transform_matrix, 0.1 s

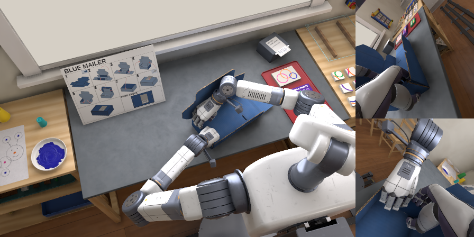R 477 102 94, 2 1 -100, -35 94 0, 39, tips 15 21 125, 21 76 126, 4 73 126, -12 74 122, -28 76 109. L 406 104 27, 21 3 -98, -41 91 -6, 11, tips 15 -38 122, 20 -63 124, 4 -64 124, -13 -64 121, -28 -64 109. Base. Camera -97 369 1349, 44 -11 -89, -24 -97 0
right matrix: -0.938 -0.347 0.015 0.477 -0.347 0.938 0.008 0.102 -0.017 0.002 -1.000 0.094; gripper: 0.039; thumb: 0.015 0.021 0.125; index: 0.021 0.076 0.126; middle: 0.004 0.073 0.126; ring: -0.012 0.074 0.122; little: -0.028 0.076 0.109
left matrix: -0.886 -0.413 0.210 0.406 -0.415 0.909 0.035 0.104 -0.205 -0.057 -0.977 0.027; gripper: 0.011; thumb: 0.015 -0.038 0.122; index: 0.020 -0.063 0.124; middle: 0.004 -0.064 0.124; ring: -0.013 -0.064 0.121; little: -0.028 -0.064 0.109
base: 0.000 0.000 0.000

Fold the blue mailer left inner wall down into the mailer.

right matrix: -0.939 -0.343 0.023 0.479 -0.343 0.939 -0.013 0.100 -0.017 -0.021 -1.000 0.086; gripper: 0.038; index: 0.020 0.073 0.125
left matrix: -0.885 -0.417 0.209 0.408 -0.419 0.907 0.033 0.103 -0.204 -0.059 -0.977 0.029; gripper: 0.000; thumb: 0.019 -0.066 0.108; index: 0.020 -0.045 0.117; middle: 0.005 -0.051 0.119; ring: -0.012 -0.057 0.119; little: -0.028 -0.061 0.108
